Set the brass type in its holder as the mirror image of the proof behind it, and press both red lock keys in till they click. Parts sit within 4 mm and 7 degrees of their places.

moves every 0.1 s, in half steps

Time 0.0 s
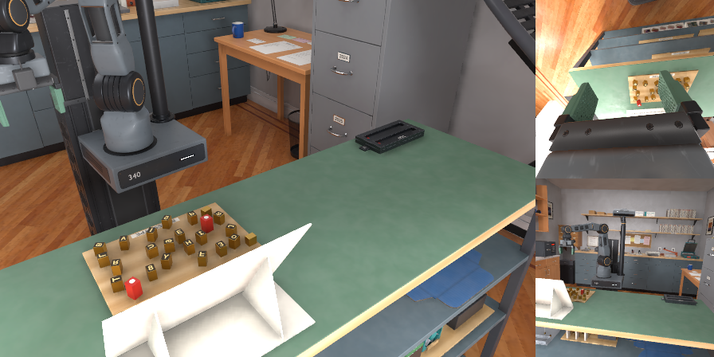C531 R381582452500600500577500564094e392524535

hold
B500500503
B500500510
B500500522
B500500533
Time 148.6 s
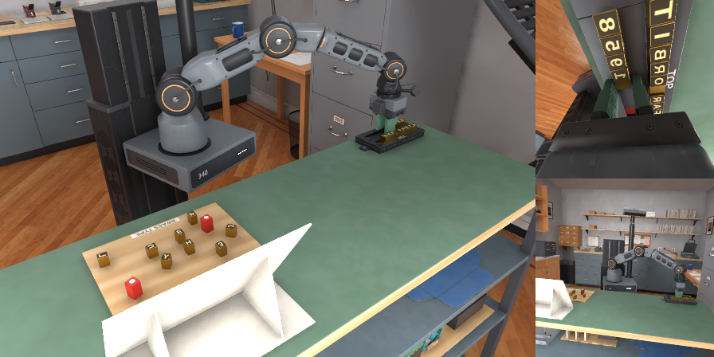C531 R588640556504600503559500419025e505567547

R500486498
R498458498500498500500
R482440482502490500500
R451436455504476498500
R424452432506464495500
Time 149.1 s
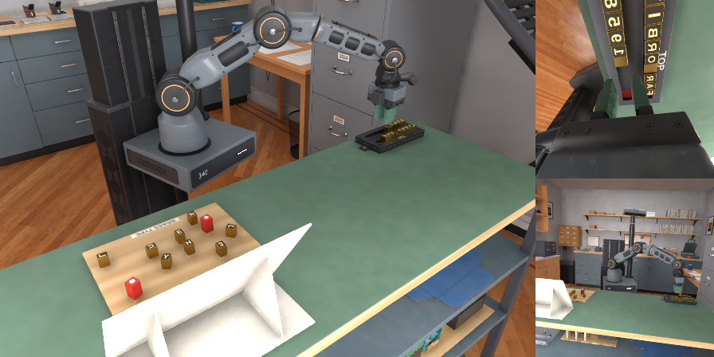C531 R584629551505600505566500425025e499557545

R411474419505458493500
R406492412506456495500
R402498410508454495500
R402498410508452497500
R404498410508454497500
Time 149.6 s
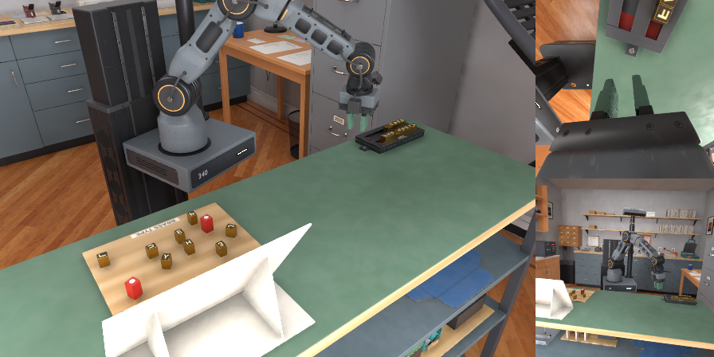C531 R559625527507599514591500458025e481539534

R404500410508454499500
R402500410508454499500
R404498410508454499500
R404498408508454501500
R403500406508454501500
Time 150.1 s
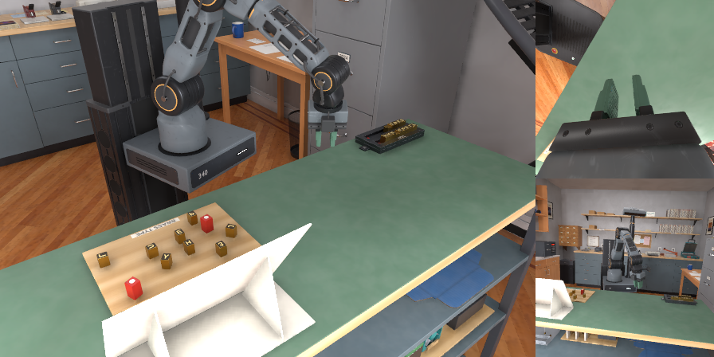C531 R533625503501597523600499499025e468533525

R405500406508454501500
R405500406508454503500
R405500406509454505500
R405500404509454505500
R405500404507454505500
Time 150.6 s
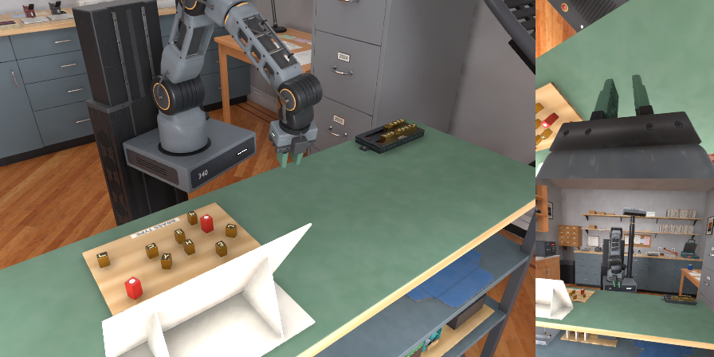C531 R508625477488595529591499541025e462534514

R403498402507452505500
R405500402507452505500
R405500400505454508500
R405500400505454510500
R405500400505452510500
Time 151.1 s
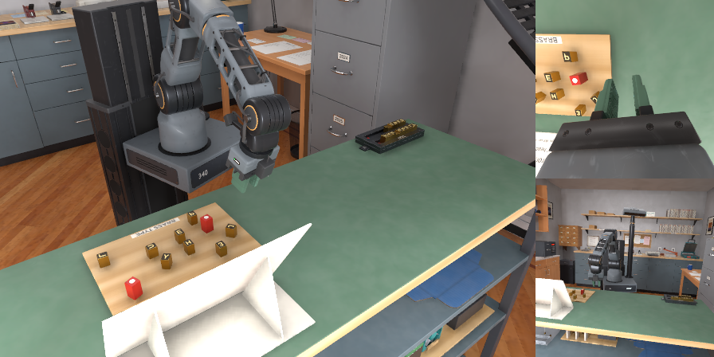C531 R483624450471592526566499575025e458539502

R407500399505452508500
R407500397503452508500
R406500395501452510500
R409504397501454510500
R409510399501454510500
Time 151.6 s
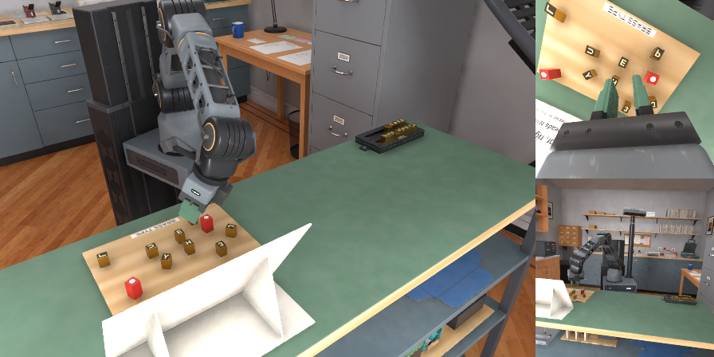C531 R458624423456589513528499596025e453547489

R423520416501460510500
R449532441499472506500
R472532467498484504500
R488518485
hold
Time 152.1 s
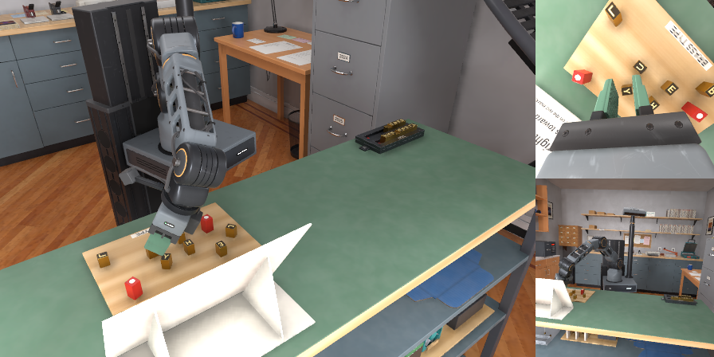C531 R446630409450587503506499600025e450554482

hold
hold
R500514500
R500528500500502500500
R500532498
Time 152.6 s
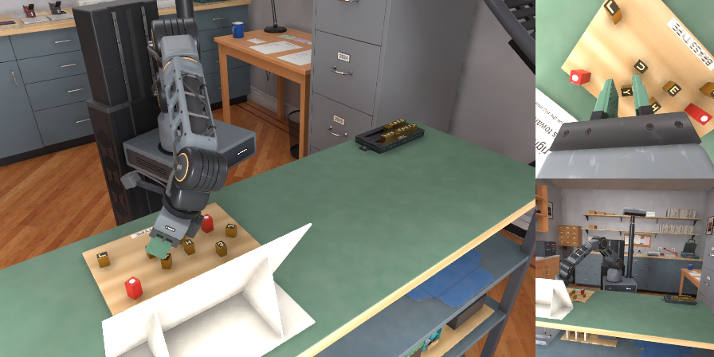C531 R446632409450587503506500600025e451555482

R500524498
R500514500
R500508502500500500475
hold
hold
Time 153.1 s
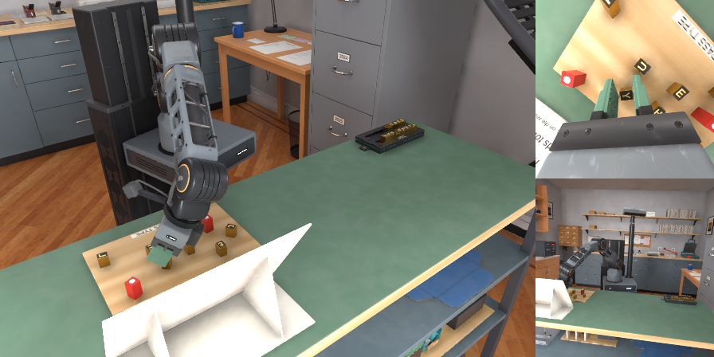C531 R446637409450587504507500600025e451557480

hold
hold
hold
R500496500
R502472500
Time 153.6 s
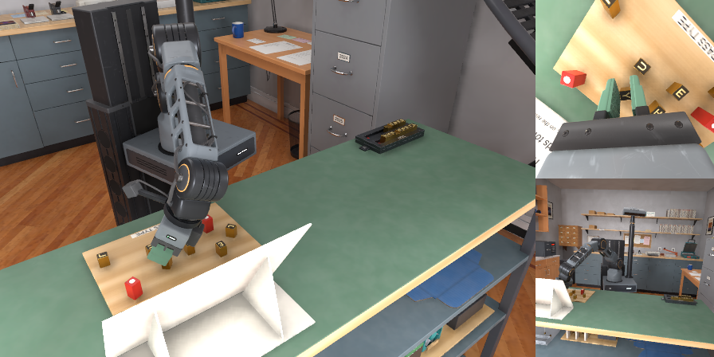C531 R446637409450587504507500600019e451557480

R506446503500502500500
R529434531500514500500
R555440562500528500500
R577462584500538500500
R589484595500544500500
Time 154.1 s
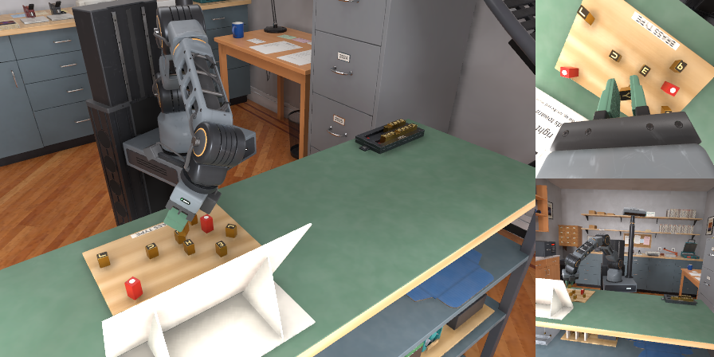C531 R457623420452587511524501597019e454548488

R593496601502548500500
R595500602502548500500
R595500600502548500500
R595500600502548500500
R595500600502548500500
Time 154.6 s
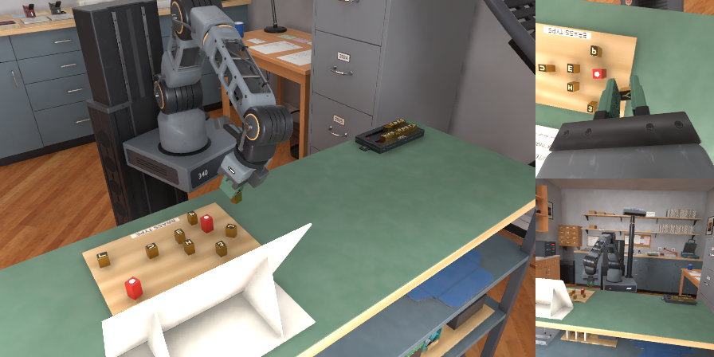C531 R482622448461587531563501578019e461543498

R597500600502548500500
R597500598500546500500
R597500598500548498500
R597500598502548498500
R597500598502548500500
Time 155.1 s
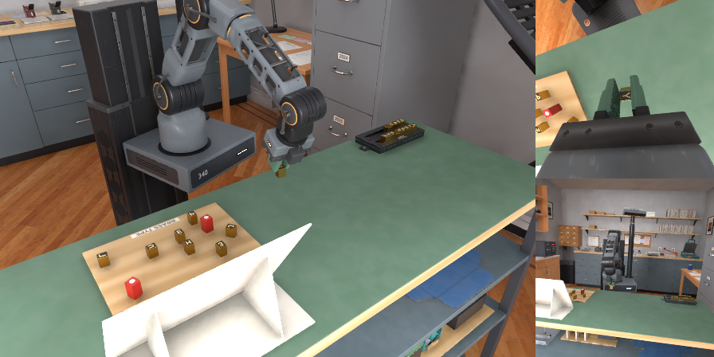C531 R507622475477587544589500545019e467540507

R599500598500548500500
R599500596500548498500
R599500596502548498500
R599500596502548498500
R599500594500548500500
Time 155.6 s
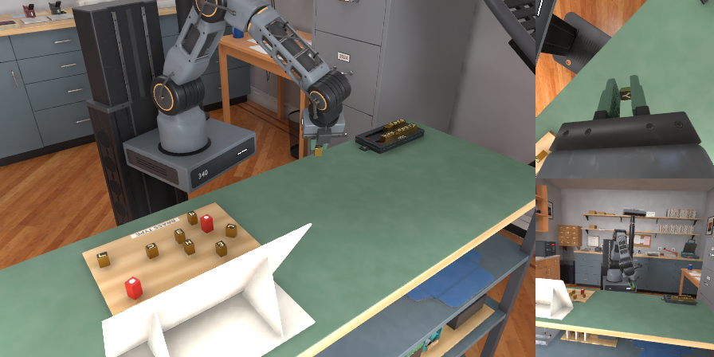C531 R530622499496587550600500507019e472538517

R599500594500548500500
R601500594500548498500
R598500592500548498500
R598500592502548498500
R598500592502548498500
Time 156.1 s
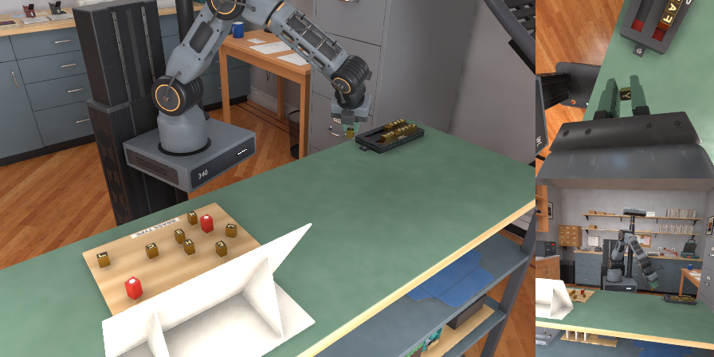C531 R556622524517587546593500464019e478539527

R598500592500548500500
R598502590500548500500
R598506588500546498500
R591514583500544498500
R567526563500534498500
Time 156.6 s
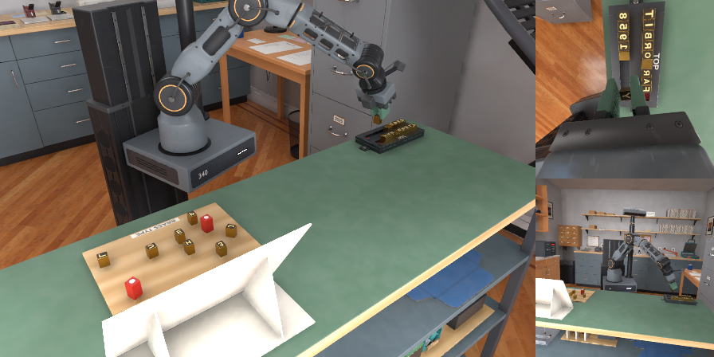C531 R584624551536587533567501426019e489546539

R542534540500522498500
R522524518
hold
hold
hold
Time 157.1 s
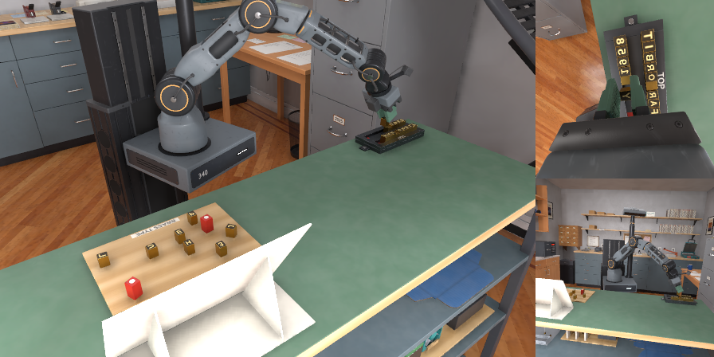C531 R590629557540587530560500420019e493550542

R500510500
R500522500500502500500
R502526500
R502522502
R500518502
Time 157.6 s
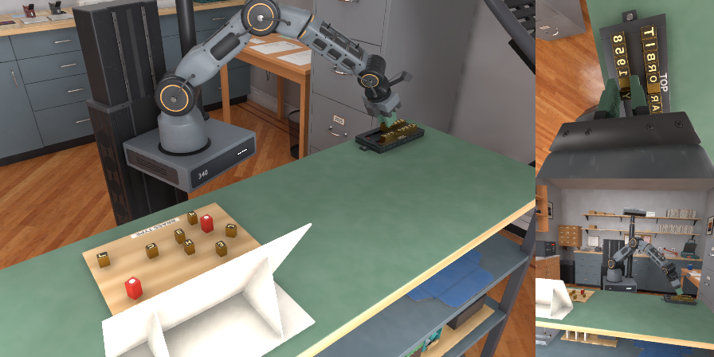C531 R590634557540587529559500419019e495552542

R500516502
R500510500
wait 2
R500500500500500500510
R500500500500500500506
hold
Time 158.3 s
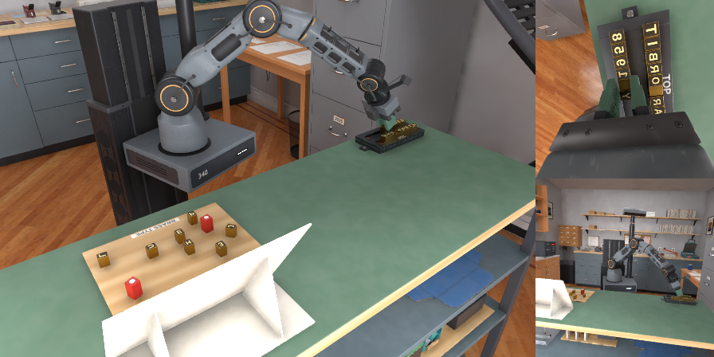C531 R590636557540587529559500419019e496552542

hold
hold
hold
R500496500
R500472498
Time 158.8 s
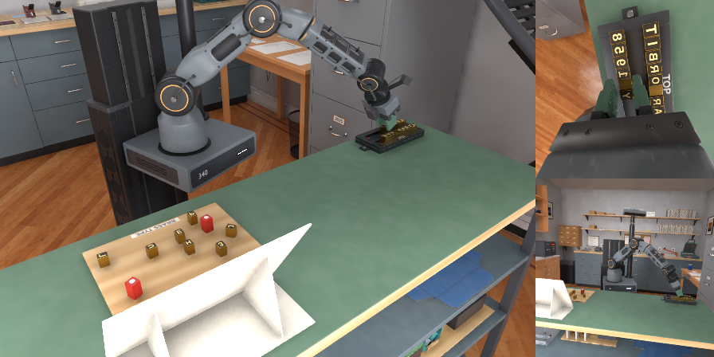C531 R590635557540587529559500419025e495552542

R491446493500498500500
R458440466500490500500
R423454440500482500500
R403474424502476500500
R397490419500474500500
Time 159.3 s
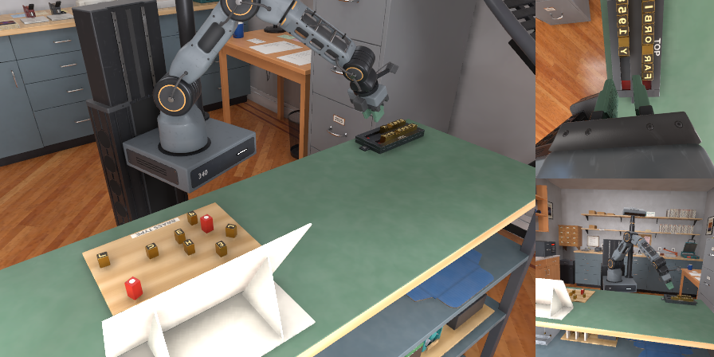C531 R574624544536586535570500428025e484541537

R394500415500474502500
R392502415500474502500
R392502415500474502500
R390500415500474502500
R392500415500474500500
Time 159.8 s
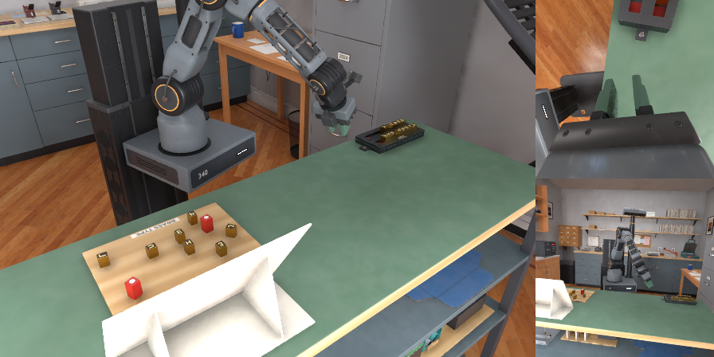C531 R545623520527586543585500447025e469533528

R392502415500474500500
R392502415500474502500
R390502413500474502500
R392502413498474502500
R392502415498474502500
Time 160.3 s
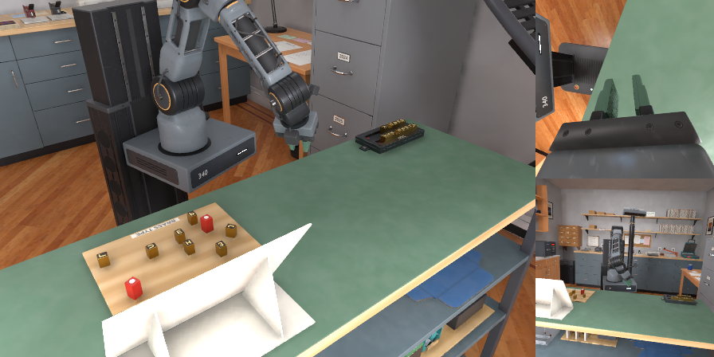C531 R517623496517587547595499468025e459531521

R392502415500474502500
R392502413500474502500
R392502413500474500500
R392502413500474500500
R392502413498474502500
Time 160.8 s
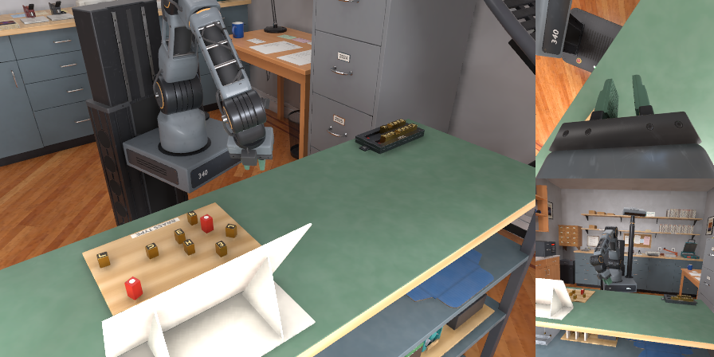C531 R488624473505586550600499491025e453533511

R392502413498474502500
R392500413500474502500
R392502413500474502500
R390502411500474502500
R390502411498474500500
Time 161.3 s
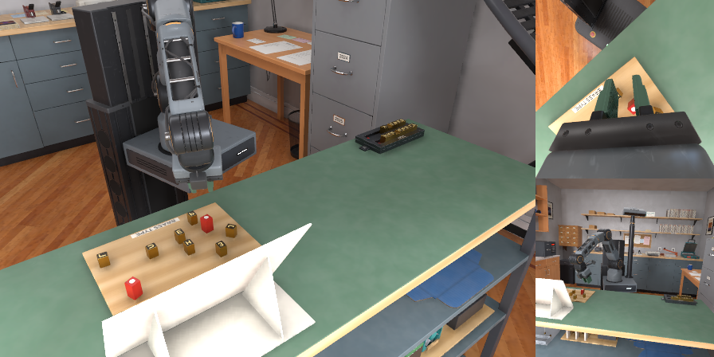C531 R460623449493586550599499514025e446539497

R392502413498474500500
R392502413500474502500
R392502411500474502500
R392504411498474502500
R394510413498474500500
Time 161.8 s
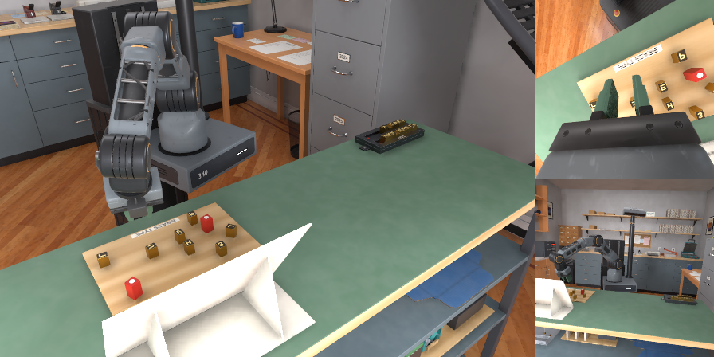C531 R431624425482587547593500537025e438551483

R401518418500476500500
R423530438500480502500
R452538461498488502500
R478526480498494500500
R493512493
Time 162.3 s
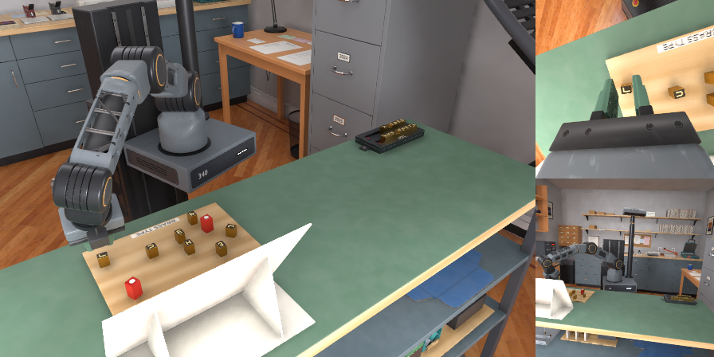C531 R417630413477587544588499548025e432566473

hold
hold
R500514500
R498528500
R498532500
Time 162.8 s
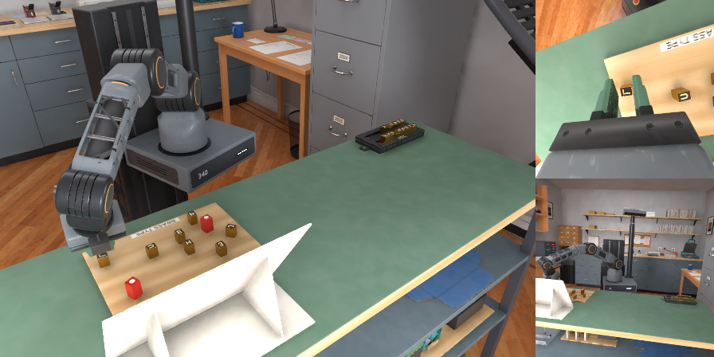C531 R417634413476587544588500548025e431567472

R500524500
R500514500
R500508500500500500475
hold
hold
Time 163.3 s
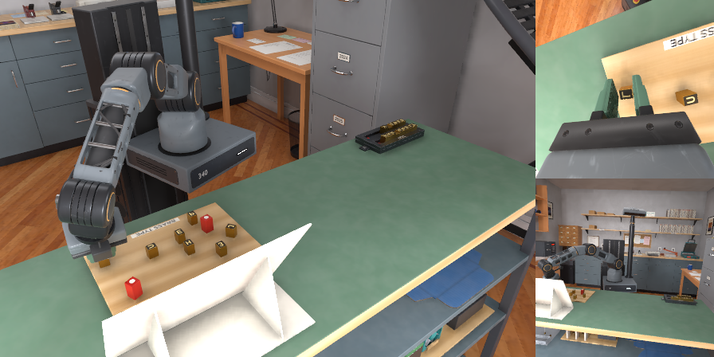C531 R417637413476587544588500548023e431569471

hold
hold
hold
R500494500
R500472500
R507446505500502500500
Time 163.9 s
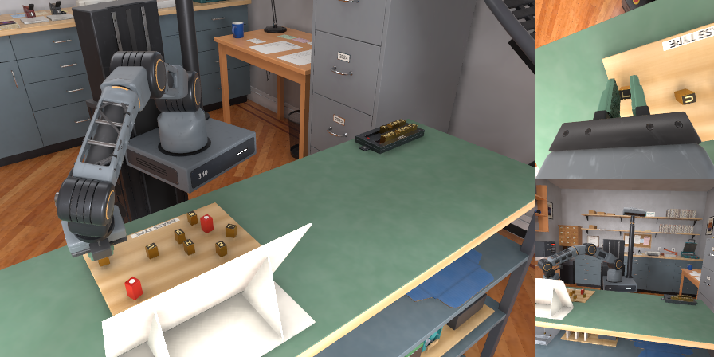C531 R417635413476587544588500548019e431568472

R533434529500508500500
R566440553500516500500
R590460573500522502500
R601482584502524500500
R606496585502526500500
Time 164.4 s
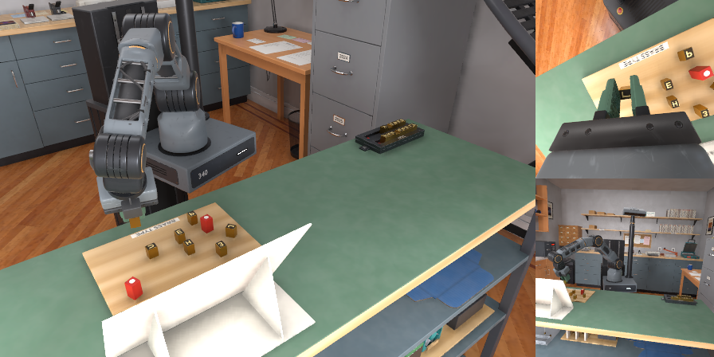C531 R434623428483587547594500535019e438550484

R606500587500526500500
R606500587500526500500
R606498587502526498500
R608498587502526498500
R608500587502526500500
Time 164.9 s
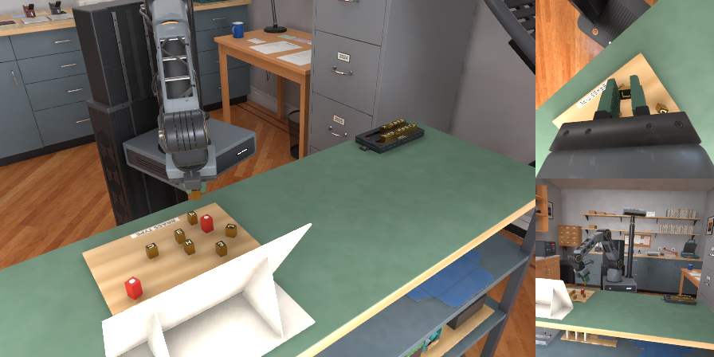C531 R460622449493587549599500514019e446538498

R608500587500528500500
R606500585500526500500
R606500585502526498500
R606500585502526498500
R606500585500526498500
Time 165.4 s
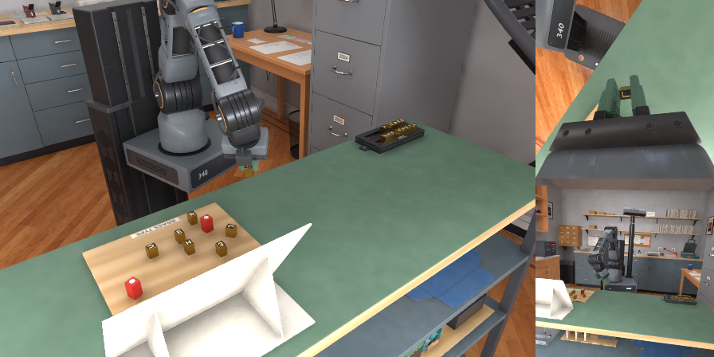C531 R491623475506587550599500488019e452532511

R608500585500526500500
R607500583500526500500
R607500583500526498500
R606498585502528498500
R606500585502528500500
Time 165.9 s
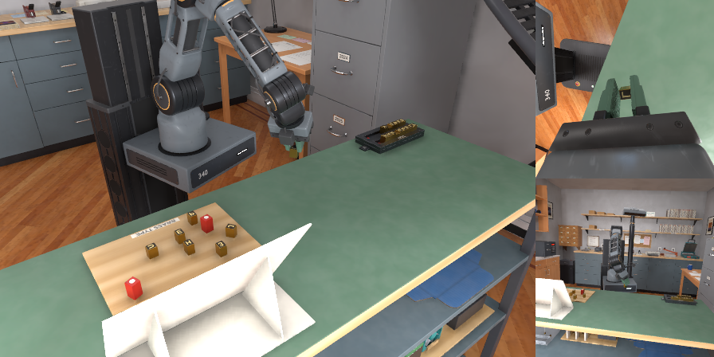C531 R519622499517587546594500465019e458530521

R608500585500526500500
R608500585500526498500
R608500585500526498500
R607500583500526498500
R607500583502526498500
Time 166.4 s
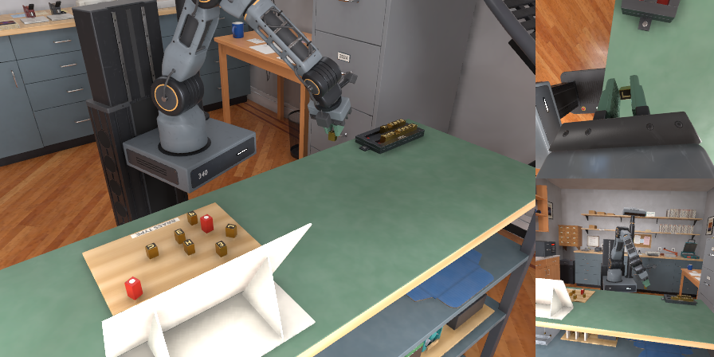C531 R547623522528587541583500444019e468532528

R605500583502526498500
R606500585500526500500
R608500585500526500500
R605506583500526498500
R599514578500524498500
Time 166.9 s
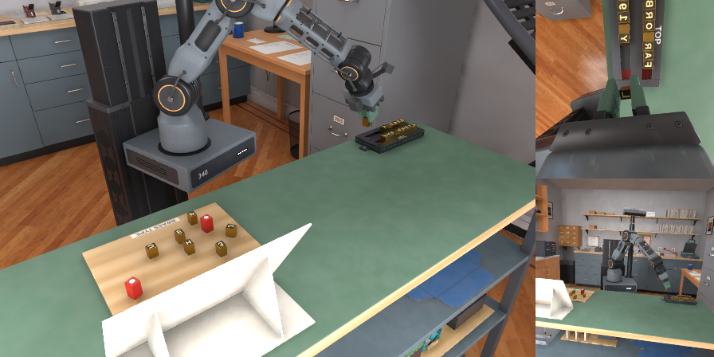C531 R575623545536587533567500426019e482540536

R575526558500518498500
R548534537500512498500
R522524518
hold
R502500500
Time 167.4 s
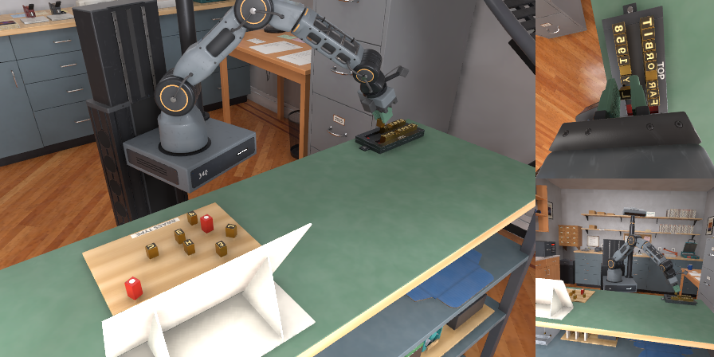C531 R586629554540587530560500420019e490547541

hold
hold
R500512500
R500524500
R502526500
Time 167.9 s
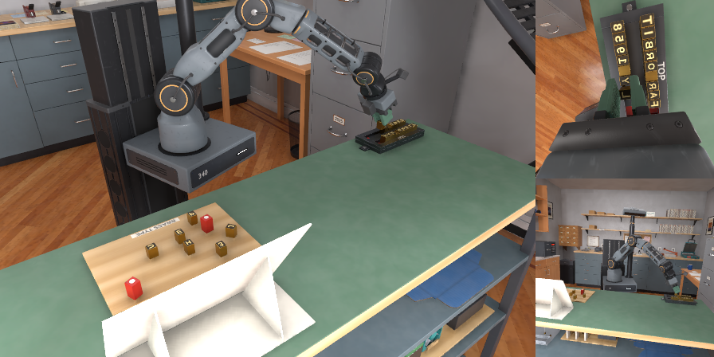C531 R586631554540587530560500420019e492548541

R502520500
R502518502
R500518502500502500500
R500512500
hold
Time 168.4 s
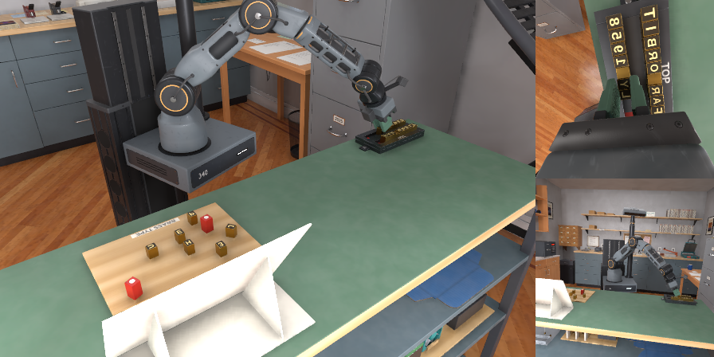C531 R587636555540587529559500419019e493550541

hold
R500500500500500500510
R500500500500500500506
hold
hold
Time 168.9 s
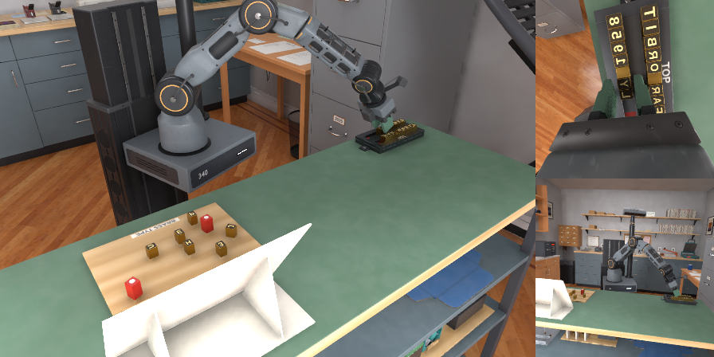C531 R587636555540587529559500419026e493550541

R500496500
R500474498
R493450493500502500500
R466442467500510500500
R437450438500520500500
